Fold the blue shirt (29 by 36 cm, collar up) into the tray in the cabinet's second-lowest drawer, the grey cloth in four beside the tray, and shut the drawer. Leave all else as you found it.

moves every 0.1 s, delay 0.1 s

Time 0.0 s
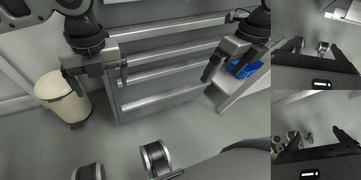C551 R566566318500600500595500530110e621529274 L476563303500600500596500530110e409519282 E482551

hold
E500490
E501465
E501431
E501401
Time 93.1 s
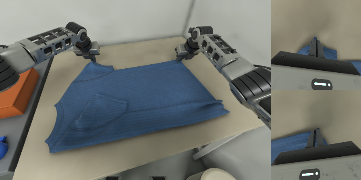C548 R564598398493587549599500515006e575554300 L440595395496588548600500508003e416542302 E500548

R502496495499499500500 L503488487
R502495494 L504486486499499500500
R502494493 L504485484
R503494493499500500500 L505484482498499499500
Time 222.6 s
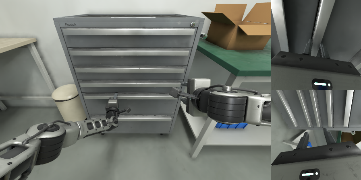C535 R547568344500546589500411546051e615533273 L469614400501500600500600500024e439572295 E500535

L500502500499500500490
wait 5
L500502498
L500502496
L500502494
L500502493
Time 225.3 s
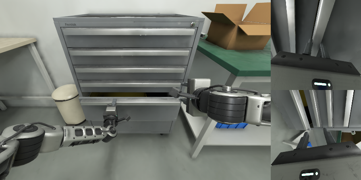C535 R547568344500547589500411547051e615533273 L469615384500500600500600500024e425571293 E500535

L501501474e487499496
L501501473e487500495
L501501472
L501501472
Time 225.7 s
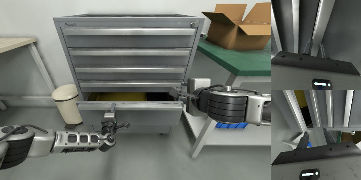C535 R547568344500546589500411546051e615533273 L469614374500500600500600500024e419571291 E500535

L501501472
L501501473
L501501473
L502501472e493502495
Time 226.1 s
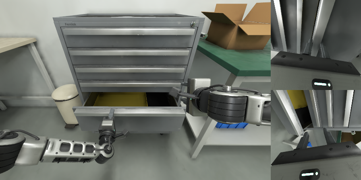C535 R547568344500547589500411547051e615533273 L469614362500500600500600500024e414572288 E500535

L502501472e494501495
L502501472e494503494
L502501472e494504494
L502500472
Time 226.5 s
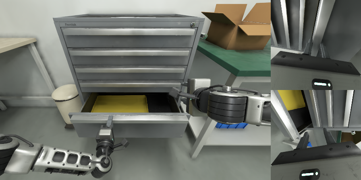C535 R547568344500547589500411547051e615533273 L469615351500500600500600500024e411573286 E500535

L502500472
L502500472
L502500472
L502500477
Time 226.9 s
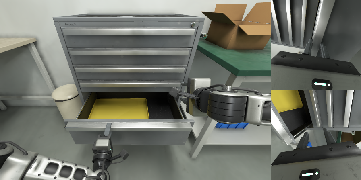C535 R547568344500547589500411547051e615533273 L469614341500500600500600500024e408575283 E500535

L502500487
L502500495
hold
hold
E500509
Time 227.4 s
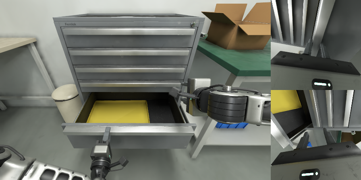C535 R547568344500547589500411547051e615533273 L469614335500500600500600500024e407576281 E500535

E500529
E500552
E500561
E500548
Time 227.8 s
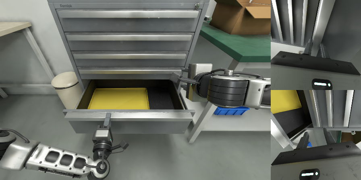C543 R547565346501547589500411547051e615531275 L469612336500500600500600500024e407573282 E500543

hold
hold
hold
hold
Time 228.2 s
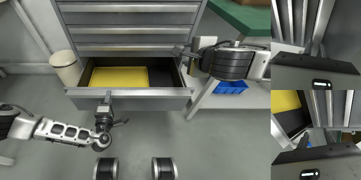C550 R547562347501547589500411547051e615528276 L469609338500500600500600500024e407571284 E500550

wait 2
L502500499500502500506
L502500498500505500500e497494502
L502500498500508500500
L502500498500509500500
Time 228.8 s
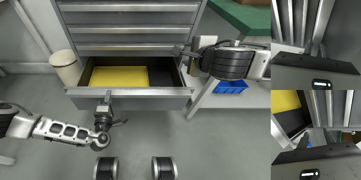C550 R547562347501547589500411547051e615528276 L469609338504500600500600500024e407570284 E500550

L501500498500511500500
L501500497499512500500
L500500497499512500500
L499500497500512500500
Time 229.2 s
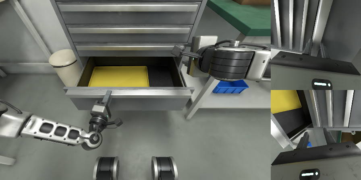C550 R547562347501547588500412547051e615528276 L469609337520500598500600500024e402566284 E500550

L499500495500512500500
L498500493500512500500e483492490
L498500491500512500500e483493488
L497500490500511500500e484493488
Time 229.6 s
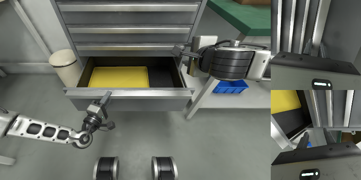C550 R547562347501547588500412547051e615528276 L470609336537500593500600500024e397561282 E500550

L497500490500511500500e484493487
L496500490499511500500e486493489
L496500488500508500500
L496500486500504500500
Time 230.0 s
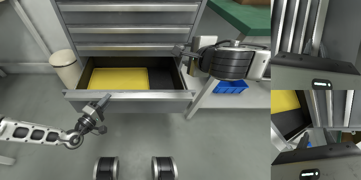C550 R547562347501547588500412547051e615528276 L470609332552500585500600500024e391559278 E500550

L496500485
L496499485
L496499486
L496499487
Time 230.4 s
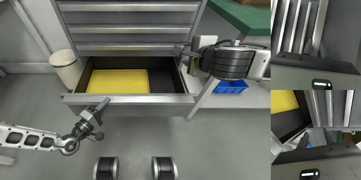C550 R547562347501547589500411547051e615528276 L470609326554500584500600500024e389559276 E500550

L496500490e494502489
L496500492e494502489
Le495501493
hold
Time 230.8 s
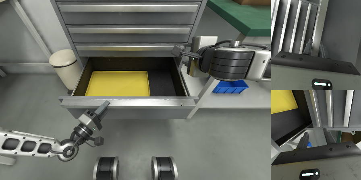C550 R547562347501547589500411547051e615528276 L470609322554500584500600500024e388560273 E500550

hold
hold
L496500498500501500500
L496500497500503500500
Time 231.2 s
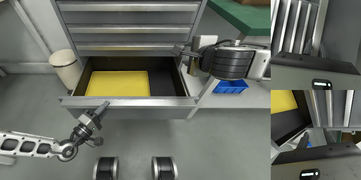C550 R547562347501547589500411547051e615528276 L470609322554500584500600500024e387560272 E500550

L496499495500506500500
L496499494500507500500
L496499493500507500500
L496499492500505500500
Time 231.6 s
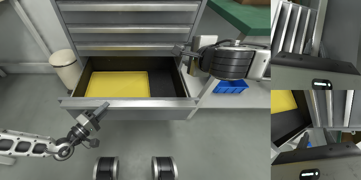C550 R547562347501547589500411547051e615528276 L470609320562500579500600500024e386558272 E500550

L496499491e493498490
L496499491500501500500e493500488
L496499490
L496499490
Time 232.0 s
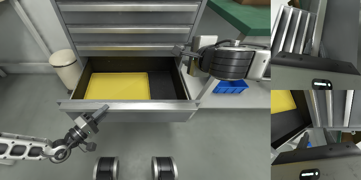C550 R547562347501547589500411547051e615528276 L470609317565500576500600500024e384558269 E500550

L496499490
L496499490
L496499490
L496499490
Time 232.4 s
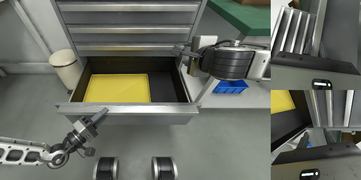C550 R547562347501547588500412547051e615528276 L470609313565500576500600500024e383558267 E500550

L496499490
L496499491
L496499493
L496499495
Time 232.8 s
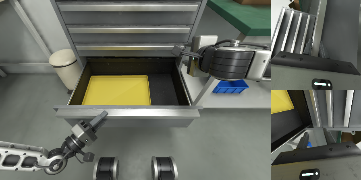C550 R547562347501547588500411547051e615528276 L470609309565500576500600500024e383559266 E500550

hold
hold
hold
R499499501499499500500 L496499499500499500536
R499498502499498500503
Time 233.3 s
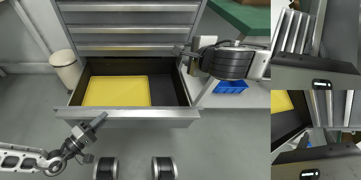C550 R547562347500547588500412547051e615528276 L470609309565500576500600500024e382559265 E500550

R499497502500497500500 L493499497500500501500
R499498503499497499500 L492499496500501500500
R499497504499496499500 L489499495500502500500
R499496504499495499504 L486499494500502500500
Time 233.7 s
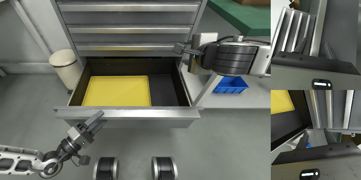C550 R546561348497548588497412548054e615527275 L467609307565500576500600500060e381557264 E500550

R499495504499495499500 L483499492500502500500
R498495505498494499500e502492497 L480499490500502500500e489489483
R498496505498494499500 L478499490500503500500e489488481
R498495505499494499505 L478499489500503500500e490487483
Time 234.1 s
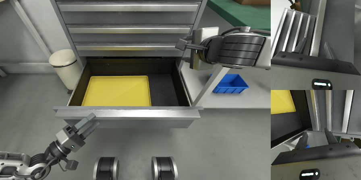C550 R546559351490550586492413549058e616525274 L459608304568500574500600500060e377553259 E500550

R498495504499494499500 L479498490500503500500e491487484
R499495504499494499500 L480495491500503500503e492486485
R499496505498495499500 L484488494
R498495505498495499505 L488481498500501500503
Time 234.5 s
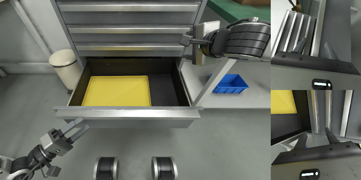C550 R545557352484552584486415550063e617523272 L450607299571501571499600500063e373547251 E500550

R498495505499494499500 L491477499500502500500
R498495504499494499500 L493475500
R498495504498494499500 L493475500
R498495505498494499505 L492476501501501500505
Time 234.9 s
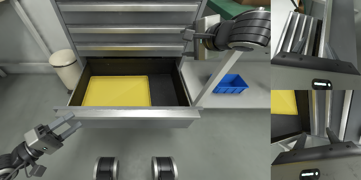C550 R544556354478554582481416551068e617522271 L446598299572501569499600500066e369538243 E500550

R499496505499494499500 L493477504501502500500
R499496504499494499500 L495480507500502500503
R499496504498495499500 L497483514
R498495505498495499505 L499487520500501499503
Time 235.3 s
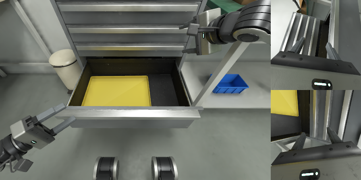C550 R544553357471556578475417550073e618520271 L443587301574501568499600500074e368531235 E500550

R498495505499494499500 L500488522500501499500
R499496504499494499500 L500488522500501500500
R499496504499494499500 L500488523500501500500
R498495504498494499505 L500488523500501500505
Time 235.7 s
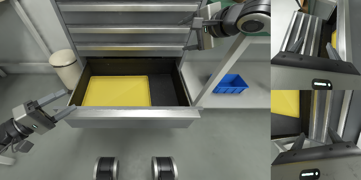C550 R543551358466558574469419550078e617519271 L443582311575500566500600500077e368531235 E500550

R498495504498495499500 L499488522500501500500
R499496504499495499500 L499489520500501500500
R499497504499495499500 L500491518500501500500
R499497503499496499500 L500492515500501500503
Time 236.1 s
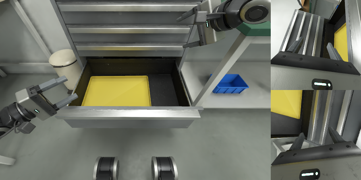C550 R543549360461560569464421549083e616517272 L443577320576500565500600500082e368532238 E500550

R499497502 L499494512
R499498501500498500503 L500495509
R500499501 L500497505
hold
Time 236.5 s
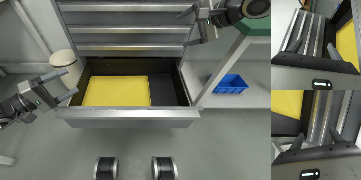C550 R542548361458561567461421548086e616517273 L443574325577500564500600500085e369532241 E500550

L500500500
hold
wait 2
R500498500e499494500 L500498500
R500493500e499489500 L500493500e500492501
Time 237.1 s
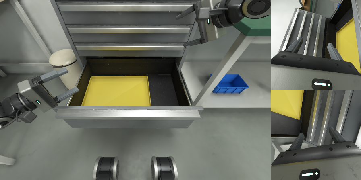C550 R542548361458561567461421548086e616517273 L443574325576500564500600500085e369533241 E500550

R499485500e499485501 L500486500e500485501
R500479500e500480501 L500479500e500480500
R500474500e500477500 L500474500e500477498
R500473500e500476500 L500473499e500476497
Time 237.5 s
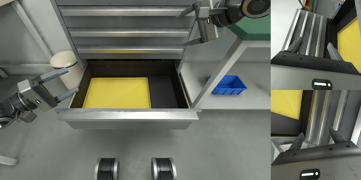C550 R542548361458561567462421548086e616516273 L443574325577500564500600500085e369532241 E500550

R500476500e500477500 L500476500e500477499
R500478500e500478500 L500478500e500478500
R500479500e500478500 L500479500e500478500
R500479500e500478500 L500478500e500478500
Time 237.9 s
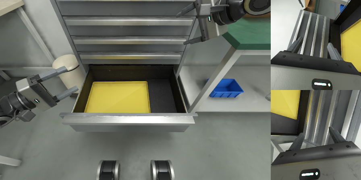C550 R542547361458561567461421548086e616516273 L443573325576500564500600500085e369532240 E500550

R500478500e500478500 L500478500e500478500
R500480500e500479500 L500480500e500479501
R500485500e500480500 L500485500e500480504
R500492500e500488500 L500492500e500488504
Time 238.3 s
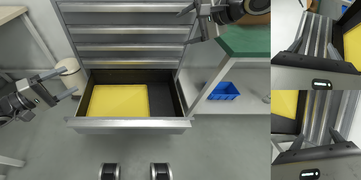C550 R542547361458561567461421548086e616516273 L443573325576500564500600500085e369532240 E500550

hold
hold
hold
hold
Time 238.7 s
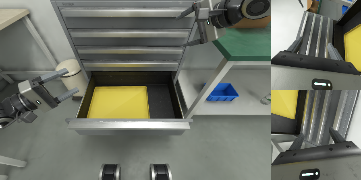C550 R542549361458561567461421548086e616516273 L443575325577500564500600500085e369532241 E500550

hold
L500500501
L502501503500501501500
R500500500 L506503507500501504500
L510506511500500506500
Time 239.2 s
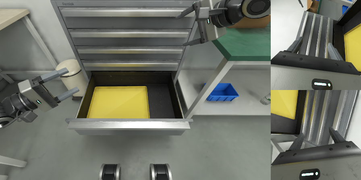C550 R542548361458561567461421548086e616516273 L444575326577501564499600500085e369533242 E500550

L514509515500501508500
L517510519500502510500
L522511522501502513500e506503529
L525512524501503516500
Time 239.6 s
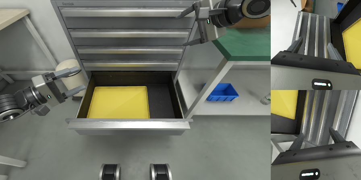C550 R542548361458561567461421548086e616516273 L450578332577510563487599500085e370535249 E500550

L528513524501504519500
L531513524501505521500
L533511523502506523500
L534509522503507526500e522490543
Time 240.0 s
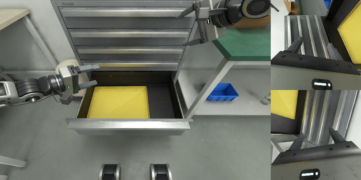C550 R542548361458561567461421548086e616516273 L460583341576526559465594503085e375536264 E500550

L533507520503508529500e527486544
L531505517503510531500e531482543
L528502513504511532500
L524498510505511534500
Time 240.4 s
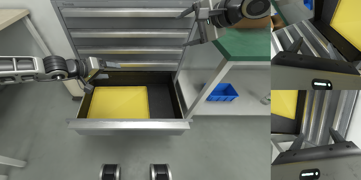C550 R542548361458561567461421548086e616516273 L477587351565556551428568516085e387530283 E500550

L521493507506512536500
L516489504505512537500e543470527
L511484502505511536500
L507480499505510536500
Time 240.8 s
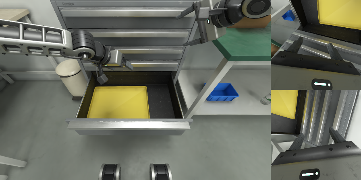C550 R542548361458561567461421548086e616516273 L486584354537580548409521535085e405517297 E500550

L504477497505509536500
L502473495505508535500
L499471493504507533500
L498470492504505531500
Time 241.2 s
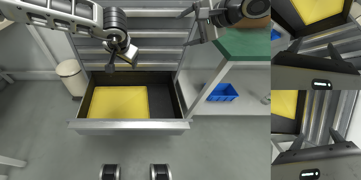C550 R542548361458561567461421548086e616516273 L488574353499585552417469547085e425503302 E500550

L498470491504504529500
L499471490503503526500
L499474489502502522500
L499477490502501519500
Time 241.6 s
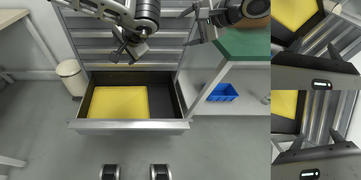C550 R542548361458561567461421548086e616516273 L488561349467574558442435550085e441493300 E500550

L499481492502500515500
L500487494502500510500
L500492496501500506500
L500496498500500503500
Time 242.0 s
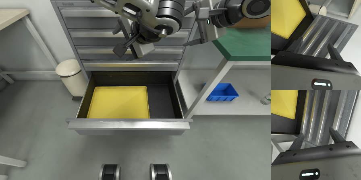C550 R542548361458561567461421548086e616516273 L487553346452563561459422548085e450489297 E500550

L500499500
hold
hold
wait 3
B501500504
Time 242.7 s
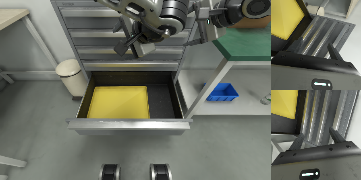C550 R542548361458561567461421548086e616516273 L487552345450562561461421548085e451488296 E500550

B501500511
B501500519
B500500525
R499500500 L499500500 B501500531
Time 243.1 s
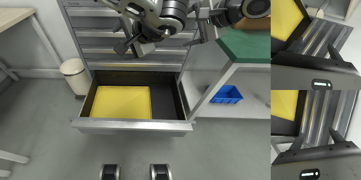C550 R542548361458561567462421548086e616516272 L487552345450562561461421548085e452488297 E500550

B501500538
B501500544
B501500550
B502500555
